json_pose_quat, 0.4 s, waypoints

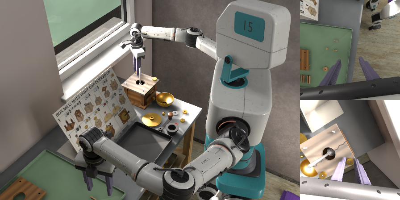R 576 -449 131, 0 0 -100, 58 -82 0, 31. L 470 400 227, 0 0 -100, -100 3 0, 64. Base. Camera 137 1009 1215, 18 -74 -65, -97 -24 0
{"right": {"position": [0.576, -0.449, 0.131], "rotation": [0.001, 0.953, 0.304, 0.000], "gripper": 0.031}, "left": {"position": [0.470, 0.400, 0.227], "rotation": [0.001, 0.697, -0.717, -0.001], "gripper": 0.064}, "base": [0.000, 0.000, 0.000]}

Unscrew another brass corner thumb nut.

{"right": {"rotation": [0.001, 0.984, -0.177, -0.001]}}
